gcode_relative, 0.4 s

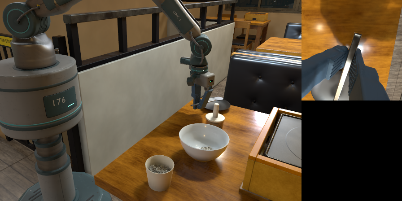R 602 323 39, 3 3 -100, -95 31 -2, 8. Camera 948 -516 467, -52 75 -41, 82 57 0

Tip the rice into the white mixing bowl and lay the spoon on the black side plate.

G91 G1 X-3.0 Y9.1 Z-20.6 A0.5 B-1.3 C-0.6 S0.0
